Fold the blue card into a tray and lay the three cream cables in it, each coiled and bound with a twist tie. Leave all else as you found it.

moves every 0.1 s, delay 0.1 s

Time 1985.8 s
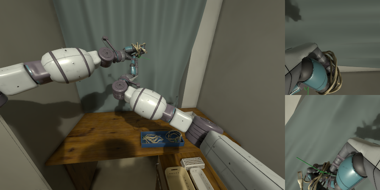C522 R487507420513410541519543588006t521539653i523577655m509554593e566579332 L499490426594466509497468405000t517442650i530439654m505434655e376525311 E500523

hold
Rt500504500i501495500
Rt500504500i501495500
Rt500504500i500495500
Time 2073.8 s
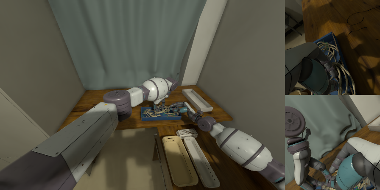C535 R560632393411530535534491593000t522542652i525570653m508554591e647613246 L539648406528596501594473522012t521458653i530426654m506425655e472571332 E500536

hold
hold
hold
hold
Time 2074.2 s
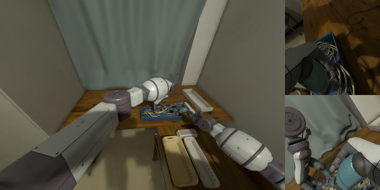C535 R560632393411530535534491594003t522541653i524575655m508554593e647613246 L539649406528596500594473522012t521458653i530426654m506426655e472571332 E500536

R500500500
hold
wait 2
L500498500500500501500t500502500i500497500m500498500
L500497500t500506500i500494500m500494500
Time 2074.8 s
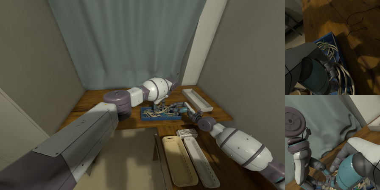C535 R560632393411530535534491594003t522541653i524575655m508554593e647613246 L539649406528596500594473522012t521458653i530426654m506426655e472571332 E500536

L500496500500501502500t500509500i500491500m500491500
L500497500500501502500
L500496500500501502500i500494501m500495500
L500497500500501502500
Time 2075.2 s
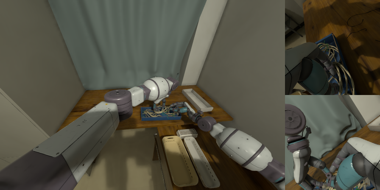C535 R560632393411530535534491594003t522541653i524575655m508554593e647613246 L539647406525597500595475521027t521466653i530419654m506418654e473571332 E500536

R501499500 L500496500501501502500
R502499500 L501495500501501502500i500501500
R503498500 L500493501500502501500
R504498500 L500492500500502501500
